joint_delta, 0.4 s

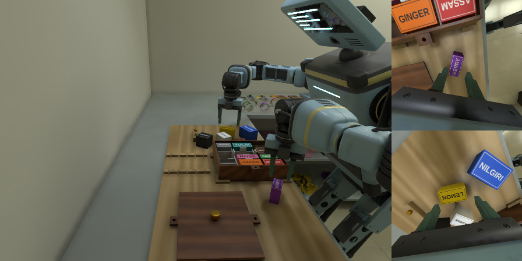R joints 111 58 -90 116 89 -89 -8, 443 -271 99, 0 1 -100, -92 40 1, 82. L joints 113 52 -91 132 89 -89 -36, 365 198 104, 0 0 -100, -89 45 0, 41. Torso joints 435. Base. Camera 663 809 511, -5 -92 -39, -100 5 2

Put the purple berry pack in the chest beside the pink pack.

R497514500491494498485500 L493491496496489505503500 B500500500
